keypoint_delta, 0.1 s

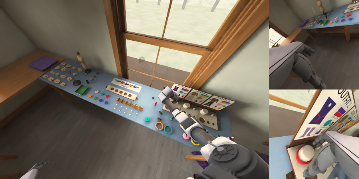R 388 830 475, 0 100 0, 98 0 20, 84, tips 15 -4 124, 25 95 125, 5 95 125, -12 41 60, -27 38 55. L -482 670 -92, 0 100 0, 59 0 -81, 96, tips 15 12 123, 26 -105 124, 5 -106 125, -16 -106 122, -40 -102 103. Base. Camera 908, 0 81 59, 100 0 0

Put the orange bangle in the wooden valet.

R477484463505500494495500501t500502500i500501500m500501500r500499505l500500504 L500500500 B500500500
